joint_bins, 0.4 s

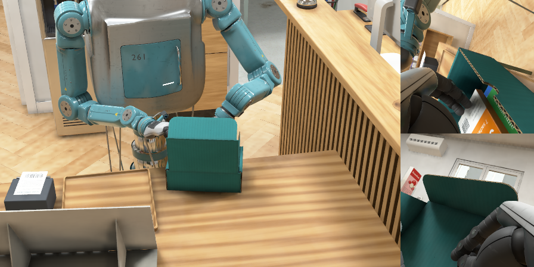R joints 2 7 -36 111 -40 -18 60, 472 20 940, 65 51 -56, 64 2 77, 0, tips 12 46 121, 23 49 125, 3 54 126. L joints 27 31 -34 110 67 -72 -78, 422 91 866, 40 -16 -90, 34 94 -2, 59, tips 14 -10 124, 20 -84 125, 4 -85 126. Torso joints 329. Base. Camera 1937 -327 1913, -83 22 -52, 27 96 -1

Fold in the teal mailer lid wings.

130 129 128 127 130 128 128 2 128 128 128 128 128 128 128 128 128 128 128 128 128 128 128 128 159 128 128 128 128 128 128 128 128 128 128 128 128 128
